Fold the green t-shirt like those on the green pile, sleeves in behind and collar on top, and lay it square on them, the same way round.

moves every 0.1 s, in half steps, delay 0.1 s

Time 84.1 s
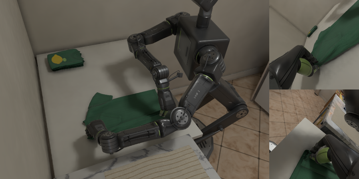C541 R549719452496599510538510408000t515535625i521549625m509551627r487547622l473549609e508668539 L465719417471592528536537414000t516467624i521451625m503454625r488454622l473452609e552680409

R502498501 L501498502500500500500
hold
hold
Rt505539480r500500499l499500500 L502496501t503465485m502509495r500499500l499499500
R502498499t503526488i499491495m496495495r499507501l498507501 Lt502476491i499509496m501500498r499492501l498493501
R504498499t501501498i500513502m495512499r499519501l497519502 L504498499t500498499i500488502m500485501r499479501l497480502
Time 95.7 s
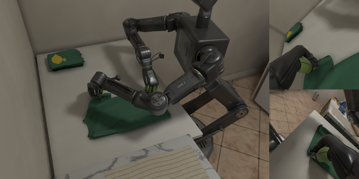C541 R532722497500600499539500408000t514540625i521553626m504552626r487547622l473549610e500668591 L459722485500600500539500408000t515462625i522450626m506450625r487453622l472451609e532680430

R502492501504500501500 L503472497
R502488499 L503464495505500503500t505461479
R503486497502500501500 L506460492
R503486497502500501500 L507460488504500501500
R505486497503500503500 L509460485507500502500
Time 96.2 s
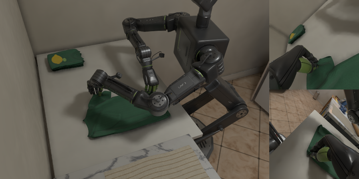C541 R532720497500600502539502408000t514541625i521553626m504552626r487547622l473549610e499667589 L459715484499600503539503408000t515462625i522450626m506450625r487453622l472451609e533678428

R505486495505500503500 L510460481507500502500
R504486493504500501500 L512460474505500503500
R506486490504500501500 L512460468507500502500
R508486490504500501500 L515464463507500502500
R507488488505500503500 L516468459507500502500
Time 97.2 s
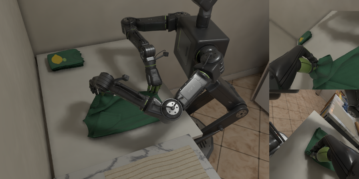C541 R535714491496599510538511408000t514541625i521553626m504552626r487547622l473549610e497661578 L467698465493599516538517409000t515462625i522450626m506449625r487453622l472451609e544674413

R509496485504500501500 L521500447507500502500
R509498485505500503500 L522506449507500502500
R509500485505500503500 L520512451507500502500
R509502487 L519516454507500502500
R508504490504500501500 L518520458507500502500
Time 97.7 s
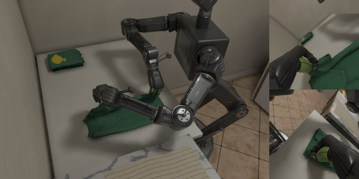C541 R537714486494599515538516409000t514541625i521553626m504552626r487547622l473549610e497659570 L472699450490597523538524411000t515462625i522450626m506449625r487453622l472451609e554676406

R506506490505500503500 L516524465507500502500
R506506492505500503500 L513528470507500502500
R505506495 L512530474507500502500
R505506495502500501500 L510530481505500503500
R503506497502500501500 L508530483505500503500
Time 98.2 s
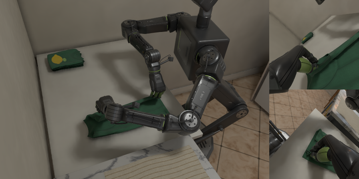C541 R539716484492598519538520410000t514541625i521553626m504552626r487547622l473549610e498659564 L476706441488595529537532413000t515462625i522450626m506449626r487453622l472451609e561680404

R503506497502500501500 L507528488505500503500
R504506499502500501500 L506528492504500501500
R502506499502500501500 L503524495504500501500
R501504502502500501500 L502522499
R502502501 L502512501501500502500
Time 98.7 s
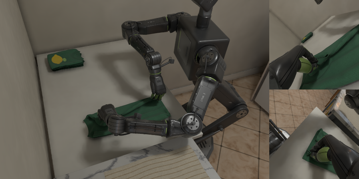C541 R539718482491597521538523410000t514541625i521553626m504552626r487547622l473549610e499659561 L478715437486593534536537414000t515462625i522450626m506449626r487453622l472451609e563684404

hold
hold
hold
L501498502
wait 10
L500498506502500499500e496494499
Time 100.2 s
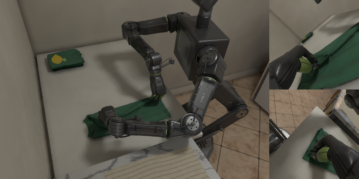C541 R539718482491597522538524410000t514541625i521553626m504552626r487547622l473549610e499659561 L478717437485593534536537414000t515462625i522450626m506449626r487453622l472451609e564685405

L499498511
L495498514502500501500
L494498518
L495498520502500501500
L495498520503500503500
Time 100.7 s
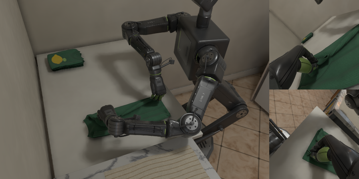C541 R539718482491597522538524410000t514541625i521553626m504552626r487547622l473549610e499659561 L476717440485592536536539415000t515462625i522450626m506449626r487453622l472451609e563685405

L496498517505500503500
L496498517
L496500516
L497498513502500501500
hold
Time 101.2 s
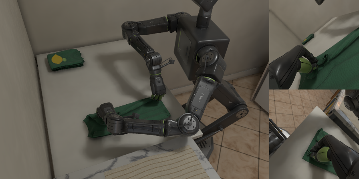C541 R539718482491597522538524410000t514541625i521553626m504552626r487547622l473549610e499659561 L475717444484591538535542416000t515462625i522450626m506449626r487453622l472451609e562687407

L501498504500500500500
hold
hold
L501484502498500501500
L501470504496500499500
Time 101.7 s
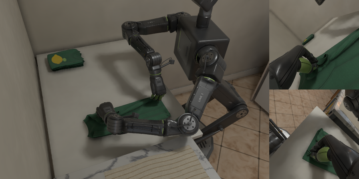C541 R539718482491597522538524410000t514541625i521553626m504552626r487547622l473549610e499659561 L474717445484591539535542417000t515462625i522450626m506449626r487453622l472451609e561687407

L500462506496500499500
L499462511495500497500
L497460513493500498500
L496462516493500498500
L494466518493500498500
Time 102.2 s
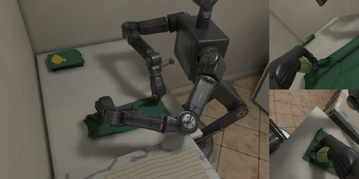C541 R539718482491597522538524410000t514541625i521553626m504552626r487547622l473549610e499659561 L474708447485593535536538415000t515462625i522450626m506449626r487453622l472451609e560683406

L494468524491500496500
L491472535488500495500
L485472545488500495500
L482476552486500495500
L482482552487500497500
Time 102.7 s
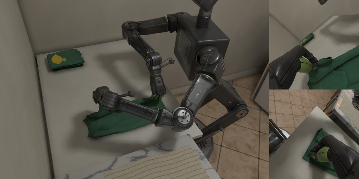C541 R539718482491597522538524410000t514541625i521553626m504552626r487547622l473549610e499659561 L471701454489596526537528412000t515462625i522450626m506449626r487453622l472451609e553679408

L486490549489500497500e464484522
L487496545491500496500e470484520
L487500538493500498500
L488504534494500500500
L490508532496500499500
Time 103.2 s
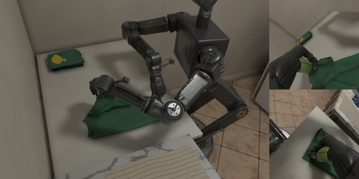C541 R539718482491597522538524410000t514541625i521553626m504552626r487547622l473549610e499659560 L466699466493598517538518409000t515462625i522450626m506449625r487453622l472451609e544675413

L493510529496500499500
L494512526
L495512520498500501500
L497506513
hold
